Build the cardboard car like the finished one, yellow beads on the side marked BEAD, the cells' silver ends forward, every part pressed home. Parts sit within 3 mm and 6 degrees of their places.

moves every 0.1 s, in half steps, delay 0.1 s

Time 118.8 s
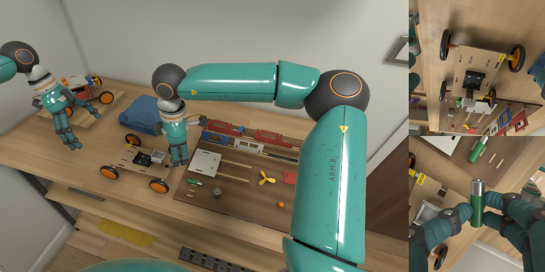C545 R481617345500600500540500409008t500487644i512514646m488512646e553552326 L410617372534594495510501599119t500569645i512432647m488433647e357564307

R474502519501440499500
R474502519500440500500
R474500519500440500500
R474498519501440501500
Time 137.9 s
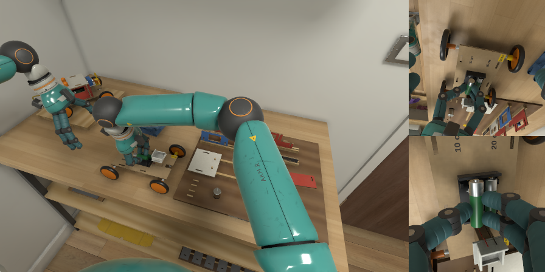C545 R449637362507597525525474593008t500487645i512512646m488512646e518572335 L410616372534594495510501599119t500569645i512432647m488433647e357564307

R510512495502492510500
R501510499
R499508499500500500500
R500504500
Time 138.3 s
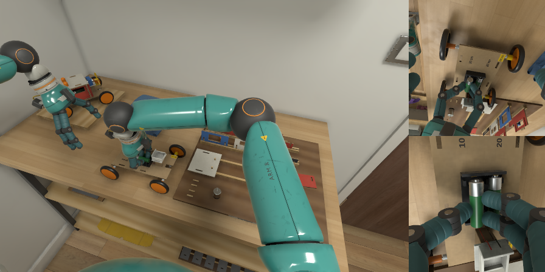C545 R451640361499597526522475594008t500487645i512512646m488512646e525573336 L410616372534594495510501599119t500569645i512432647m488433647e357564307

hold
hold
Rt500507497i500495498m500493497
Rt500502499i500498499m500498499
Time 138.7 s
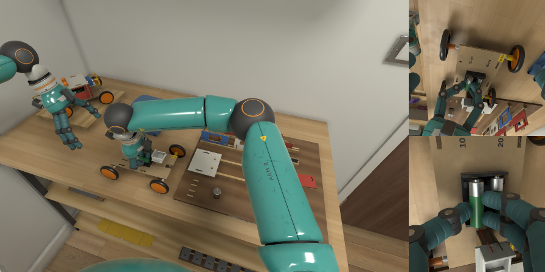C545 R451640361499597526523475594008t500487645i512512646m488512646e525574336 L410616372534594495510501599119t500569645i512432647m488433647e357564307

Rt500499500i500501500m500501500
Rt500498500i500502500m500502500
Rt500498500i500503500m500503500
Ri500502500
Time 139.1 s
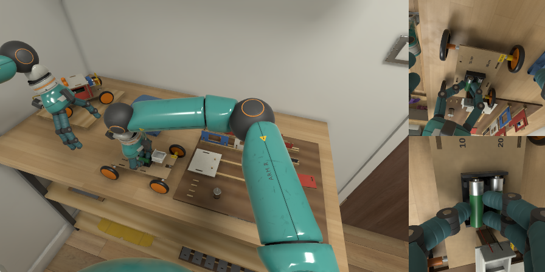C545 R451640361499597526523475594011t500485645i512514646m488513646e525574336 L410616372534594495510501599119t500569645i512432647m488433647e357564307

Rt500498500m500502500
Ri500501500
R500500500497500500500m500501500
R499496504486502501500t500499500i500501500
R496490510472504501500
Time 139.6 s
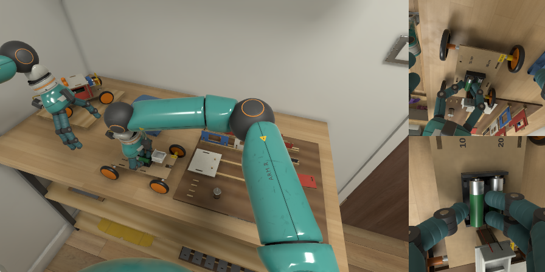C545 R450640361499597524523477595016t500483645i512516646m488516646e525574336 L410616372534594495510501599119t500569645i512432647m488433647e357564307

R495488512465504500500m500501500
R493490510467504500500
R497494506479504499500
hold
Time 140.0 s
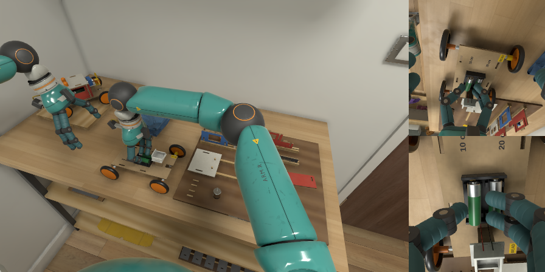C545 R449638363500600501526499596017t500482645i512517646m488517646e520577336 L410616372534594495510501599119t500569645i512432647m488433647e357564307

hold
Rt500503500i500496500m500497500
Rt500504500m500496500
Ri500496500
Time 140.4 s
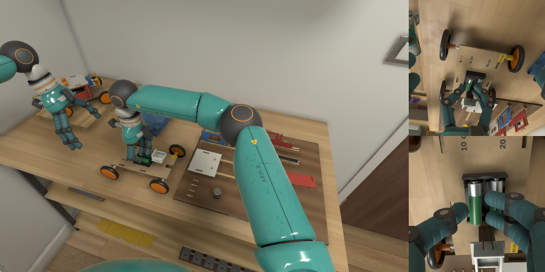C545 R450638363500600499527501596014t500484645i512515646m488516646e519578336 L410616372534594495510501599119t500569645i512432647m488433647e357564307

Rt500504500i500496500m500496500
Rt500501500i500499500m500500501
Rt500504499i500497499m500497499
Rt500501500i500499500m500499500
Rt500504499i500497499m500497499
Rt500500501i500500501m500499501
Rt500502500i500499500m500498500
